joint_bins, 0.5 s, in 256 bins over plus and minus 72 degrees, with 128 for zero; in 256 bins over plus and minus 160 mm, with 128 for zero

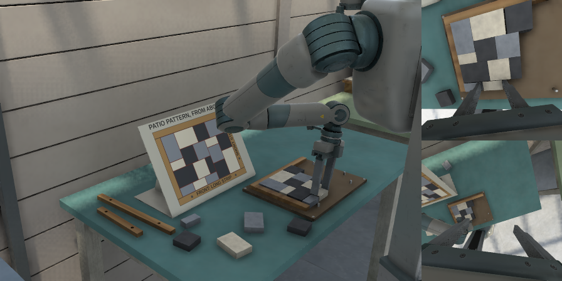R joints 107 38 -84 117 -71 98 -99, 498 -159 1358, 0 0 -100, 0 -100 0, 128. L joints 52 17 -99 119 -124 100 132, 322 43 923, -8 17 -98, 45 -88 -18, 62. Torso joints 938. Base. Camera -786 847 1628, 87 -32 -38, -35 -94 1

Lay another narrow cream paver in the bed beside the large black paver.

128 128 128 128 128 128 128 255 128 128 128 128 128 128 128 124 128 128 128 128
